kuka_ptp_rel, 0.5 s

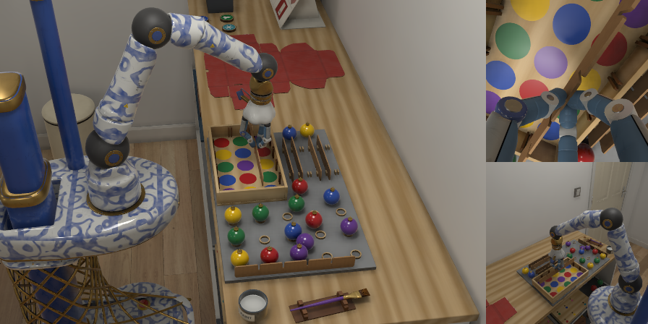R joints -20 20 -7 106 5 57 11, 465 112 102, -6 1 -100, 100 0 -6, 0, tips 0 -9 147, 5 5 146, -7 5 145. Torso joints 499. Base. Camera 254 -1313 1191, 9 77 -63, 99 -12 0

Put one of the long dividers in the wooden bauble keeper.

PTP_REL {A1 0.13, A2 1.10, A3 0.13, A4 0.73, A5 0.20, A6 -1.82, A7 -0.21}
GRIP(0.0)
